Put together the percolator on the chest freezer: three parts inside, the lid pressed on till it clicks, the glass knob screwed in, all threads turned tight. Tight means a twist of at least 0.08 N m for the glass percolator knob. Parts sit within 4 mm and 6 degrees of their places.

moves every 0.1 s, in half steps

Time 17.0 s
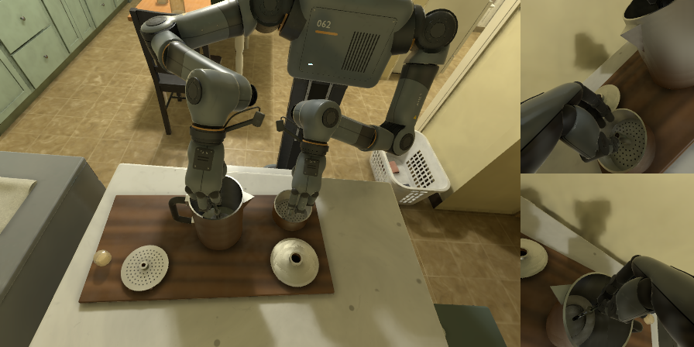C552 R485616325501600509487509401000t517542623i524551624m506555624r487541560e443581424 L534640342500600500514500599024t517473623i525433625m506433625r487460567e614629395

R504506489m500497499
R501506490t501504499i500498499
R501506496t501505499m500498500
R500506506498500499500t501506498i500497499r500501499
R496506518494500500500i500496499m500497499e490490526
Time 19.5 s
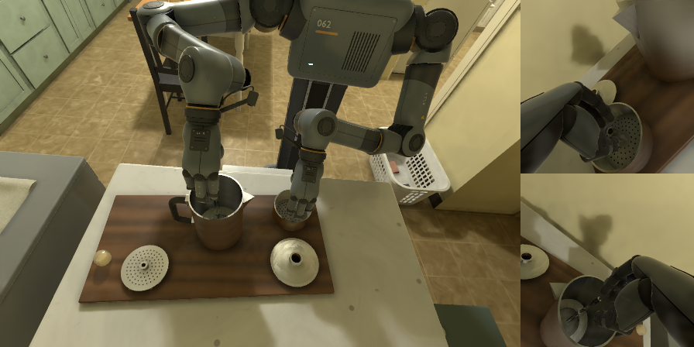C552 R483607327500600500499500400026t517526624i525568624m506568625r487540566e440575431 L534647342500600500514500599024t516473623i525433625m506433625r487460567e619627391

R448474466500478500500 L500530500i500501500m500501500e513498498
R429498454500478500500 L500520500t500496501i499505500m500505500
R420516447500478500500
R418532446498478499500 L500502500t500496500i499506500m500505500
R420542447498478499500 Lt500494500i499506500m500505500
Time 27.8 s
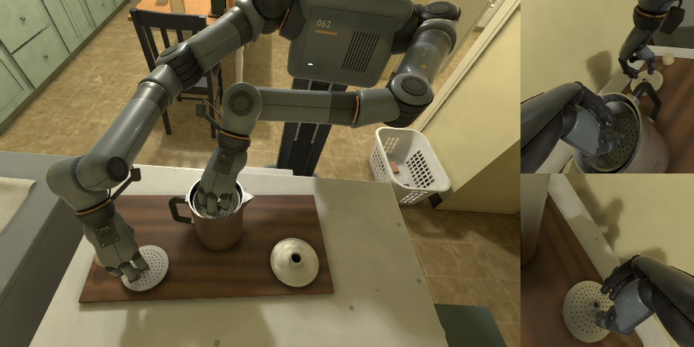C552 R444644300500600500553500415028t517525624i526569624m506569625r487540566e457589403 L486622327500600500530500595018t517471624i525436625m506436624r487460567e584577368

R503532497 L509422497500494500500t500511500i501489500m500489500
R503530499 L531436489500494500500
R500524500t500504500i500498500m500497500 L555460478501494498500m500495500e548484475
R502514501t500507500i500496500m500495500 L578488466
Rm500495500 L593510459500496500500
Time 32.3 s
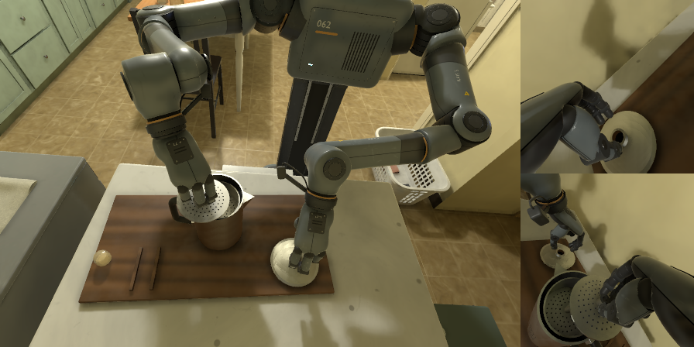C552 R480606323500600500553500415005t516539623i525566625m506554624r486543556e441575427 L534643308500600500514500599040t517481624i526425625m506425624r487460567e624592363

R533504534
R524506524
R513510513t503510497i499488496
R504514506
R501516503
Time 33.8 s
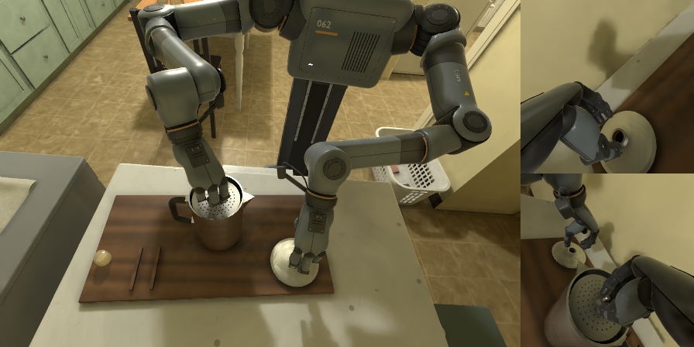C552 R484615328500600500553500415005t516537624i525565625m506553624r486543556e440577432 L534643308500600500514500599040t517481624i526425625m506425624r487460567e624592363

Ri500501500m500502500
Rt500498500i500502500m500503500
Rt500497500i500502500m500504500
Rt500492500i501506500m500509500r500499502
Rt501490500i501507500m500511500r500499505
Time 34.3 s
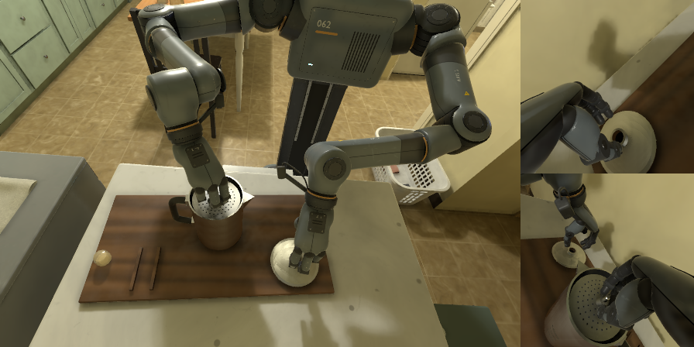C552 R484615327500600500553500415012t516535623i525568625m506558624r486543556e440577432 L534643308500600500514500599040t517481624i526425625m506425624r487460567e624592363

Rt501489500i501508500m500508501
Rt501492500r500499505
Rt501496500i500500501r500498507
Rt500501500i500497500
Ri500496500
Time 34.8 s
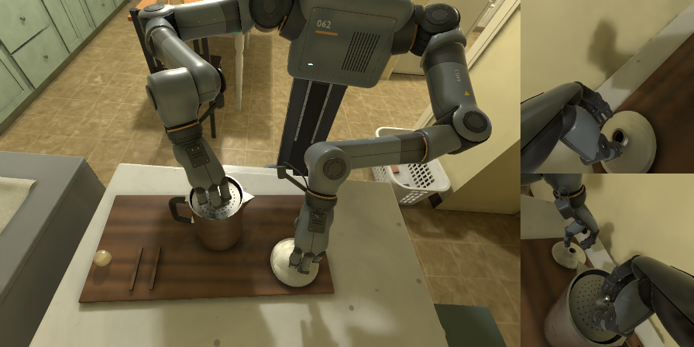C552 R484615327500600500553500415028t517525623i526573625m506566625r487540566e440577432 L534643308500600500514500599040t517481624i526425625m506425624r487460567e624592363

Rt500503501i499494500
hold
R499498502t500501500i500495500 L500502500
R498478499500504500500t500504499i500497499m500498499r500500499 L505514497
R497454497500510500500t500506498i500498499r500500498 L508526494e506502502
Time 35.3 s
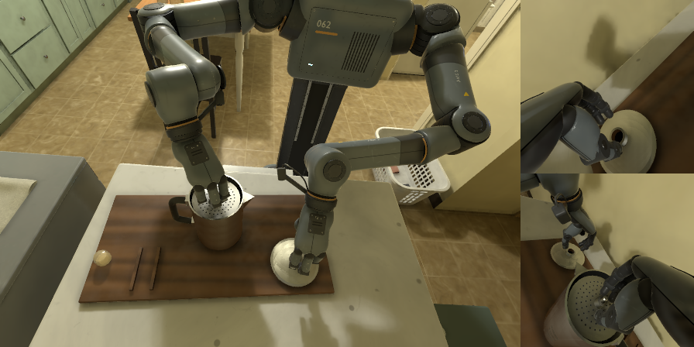C552 R484612327500600500551500414020t517529623i525567624m506565624r487540566e440576432 L534645308500600500514500599040t517481624i526425625m506425624r487460567e624592363

R485446493500516500500t500502499i500501499m500501499r500500499 L508532496
R470454490500520500500t500493500i501506500m500507500 L504534499
R441478481500520500500t500487501i501509501m500511501r500500501 L502534501
R417498471499520502500t500488501i501508501m500510501 L500528500t500495500i500504500m500503500
R407516468500520500500r500500501 L498516499t500493500i499506500m500505500
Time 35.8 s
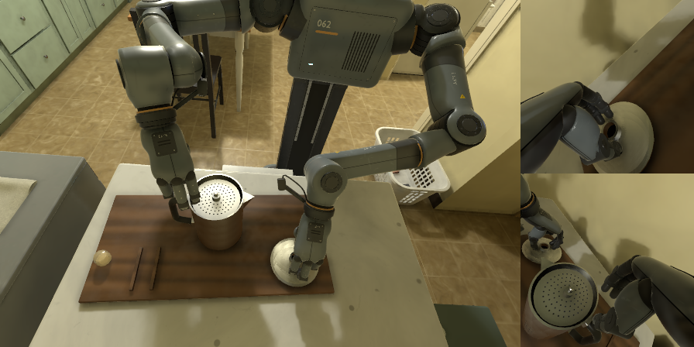C552 R470605322500600500535500406039t517520623i526575625m506575625r487540566e440573431 L535653307500600500514500599038t516481624i526427625m506426624r487460567e624595364

R405524467500520500500 Lt500493500i499506500
R405532467499520502500 Li499507500m500505500
R408536466499520502500 Lt501492500i499507500m500506500
R409542469499520502500 Lt501493499i499507499
R409546469499520502500e509514473 Lt501492499i499509499m500506500
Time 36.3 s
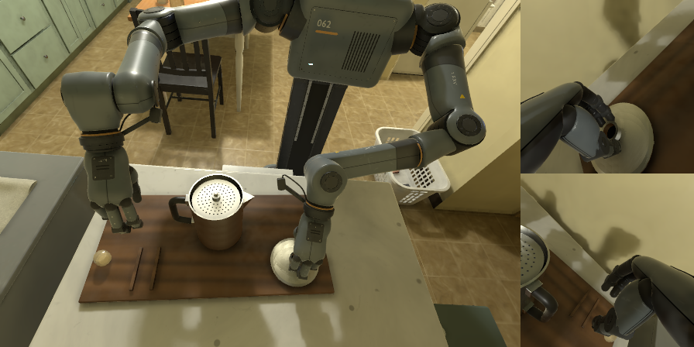C552 R445615314500600500517500401042t517518624i526576625m506576625r487540567e441577427 L535652307500600500514500599029t516478625i525434625m506431625r487460567e624595364

R411548469499520502500 Lt501496499i499509499m500506499
R415552471499520502500 Li500503499m500507499
R421558472499520502500 Lm500507499
R424562474499520502500 Lm500506500
R438566478497520501500
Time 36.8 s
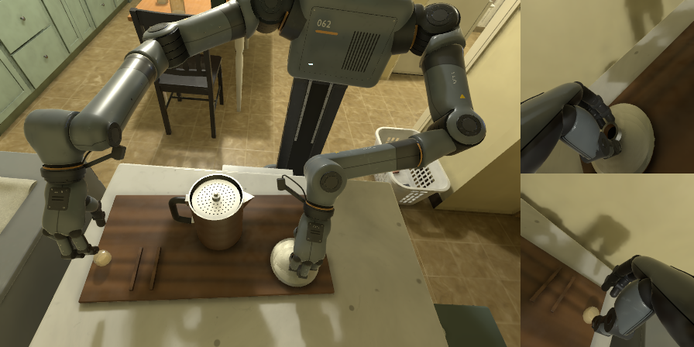C552 R424628307501600501500501400042t517518624i526576625m506576625r487540567e446583418 L535652307500600499514501599027t516478624i525435625m506435625r487460567e624595364

R455564483497520501500
R474556490499516502500 Lm500507499
R487542494499514502500 Li500501500
R495524496
Lm500507499
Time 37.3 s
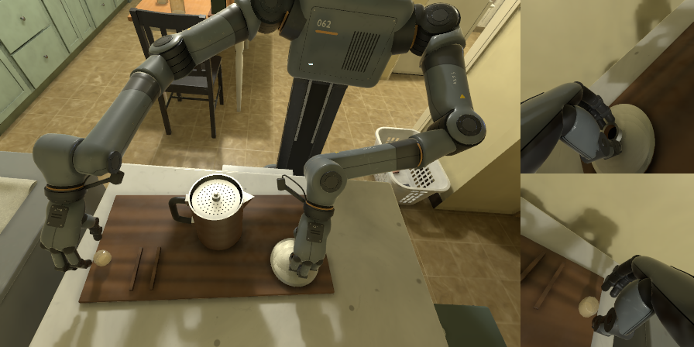C552 R417641304500600500486500401042t517518624i526576625m506576625r487540567e450588413 L535652307500600499514501599027t517479624i525435625m506437626r487460567e624595364

Lt500495499
Lm500507499
Lm500508499
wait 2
Lm500509498
hold
Li500502499m500504498
Lt501488498i500504499m500506497r500500499
L503508505t501482496i499507498m500509496r500500497
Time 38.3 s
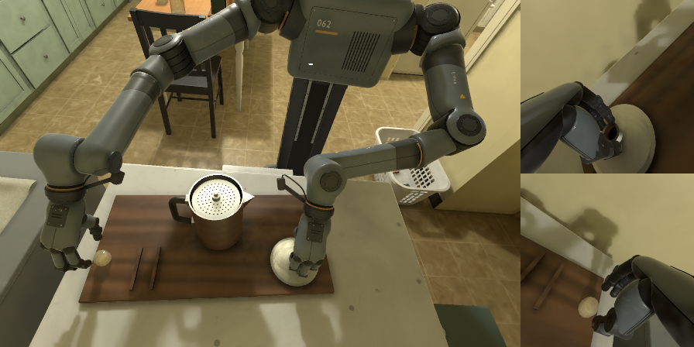C552 R417641304500600500486500401042t517518624i526576625m506576625r487540567e450588413 L535652307500600499514501599026t516479624i525436625m506438626r487460566e623595364

L503486505504502499500t502478495i499508498m500512496
L501458503503504499500t502480495r500500497
R502500501 L496424501500504500500i499509497r500500497
L492406504500506500500m500511495r500500497e505458485
L487402508502506501500r500500497e499452483
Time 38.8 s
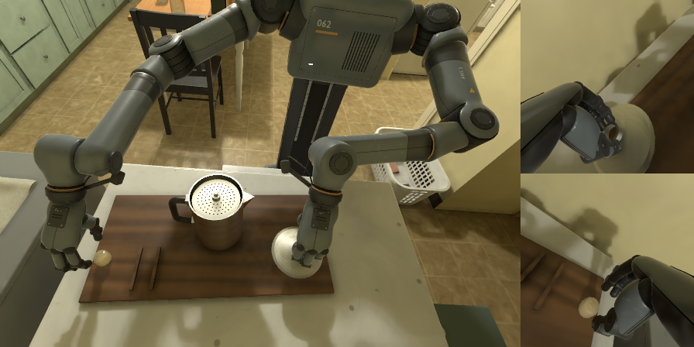C552 R418641304500600500486500401042t517518624i526576625m506576625r487540567e449588413 L534636308500600500518500598023t517478624i525437625m506439626r487460561e625589362

L478400510502506501500
L467404512500508500500r500499497
L457410516500508500500
L447420521500506500500
L438428524500506500500r500499498
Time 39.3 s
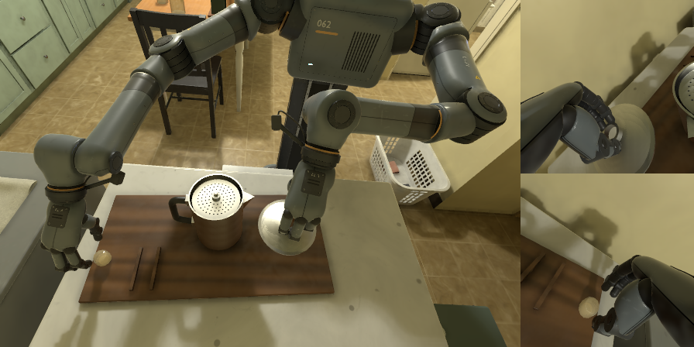C552 R418641304500600500486500401042t517518624i526576625m506576625r487540567e449588413 L523612311499600500524500597023t517478624i525437625m506439626r487459558e618578359

L426440529501506498500e433462499
L419454531500506500500e425464503
L419474529500506500500e430472509
L429492525500506500500
L448508519500506500500
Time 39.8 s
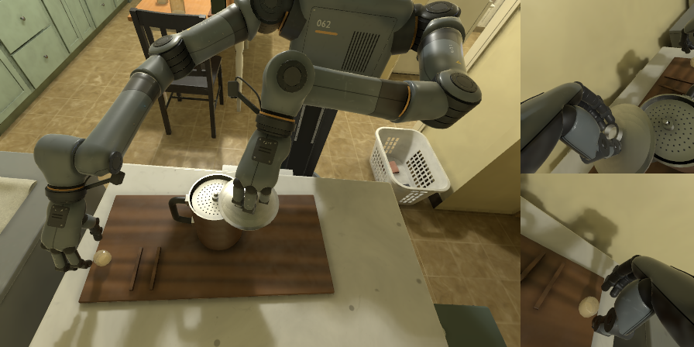C552 R417641304500600500486500401042t517518624i526576625m506576625r487540567e449588413 L502604318501600501529499596023t517478624i525437625m506439626r487458557e599570360

L467518512499504502500
L486516506
hold
hold
hold
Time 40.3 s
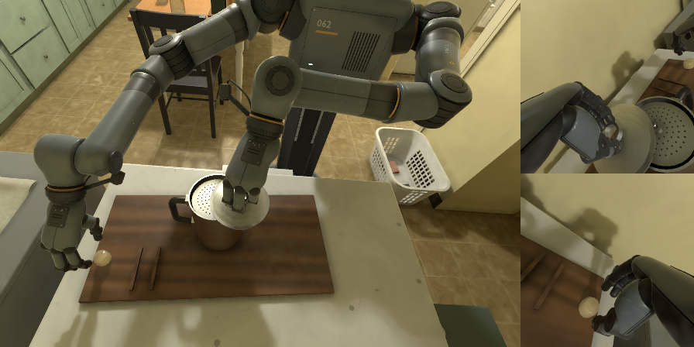C552 R418641304500600500486500401042t517518624i526576625m506576625r487540567e449588413 L499606319500600500530500595023t517478624i525437625m506439626r487458557e596571361

L487500506
L472504514498502499500
L459504523
L451504528496500499500
L456506526
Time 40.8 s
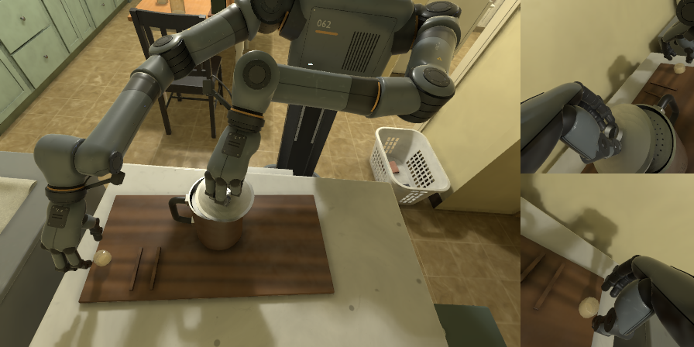C552 R418641304500600500486500401042t517518624i526576625m506576625r487540567e449588413 L490607324501600498531501595023t517478624i525437625m506439626r487458557e588571364

L466508521498500499500
L482512511498500499500
L492516506t500481496r500499500
L497518501
L500516500
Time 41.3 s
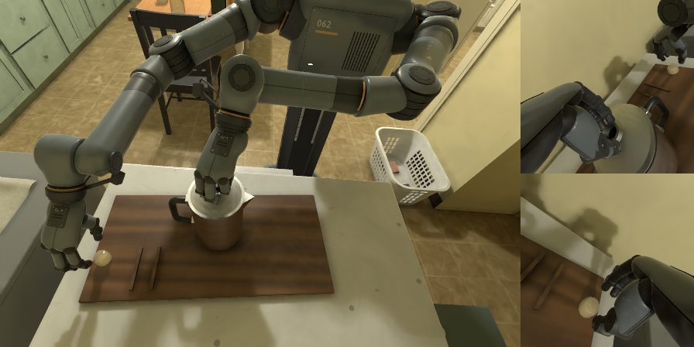C552 R418641304500600500486500401042t517518624i526576625m506576625r487540567e449588413 L486611326501600497531502595024t516478624i525437624m506439626r486457556e583572367

hold
hold
hold
L500508500
L500514500
